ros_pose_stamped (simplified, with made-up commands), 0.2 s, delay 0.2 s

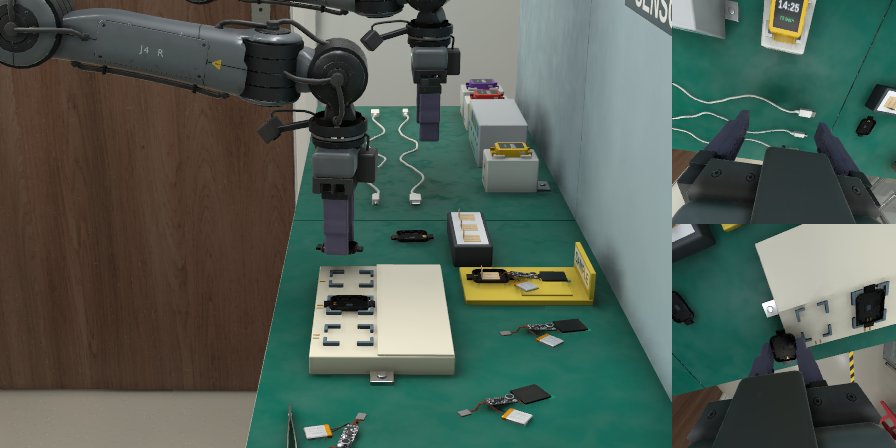R 326 -240 56, 0 0 -100, -13 -99 0, 34. L 451 104 109, 0 0 -100, 0 -100 0, 94. Base. Camera 366 -1435 521, -3 94 -35, 100 3 -1
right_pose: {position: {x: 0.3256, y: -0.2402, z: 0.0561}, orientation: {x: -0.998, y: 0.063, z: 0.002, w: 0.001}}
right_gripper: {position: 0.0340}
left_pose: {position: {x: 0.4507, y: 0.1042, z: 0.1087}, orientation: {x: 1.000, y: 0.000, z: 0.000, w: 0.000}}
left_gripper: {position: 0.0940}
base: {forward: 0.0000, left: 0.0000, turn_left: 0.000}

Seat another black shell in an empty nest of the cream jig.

right_pose: {position: {x: 0.3408, y: -0.2912, z: 0.0483}, orientation: {x: -1.000, y: 0.002, z: 0.003, w: -0.001}}
right_gripper: {position: 0.0241}
left_pose: {position: {x: 0.4513, y: 0.1041, z: 0.1089}, orientation: {x: 1.000, y: 0.000, z: 0.000, w: 0.000}}
base: {forward: -0.0002, left: -0.0002, turn_left: 0.000}
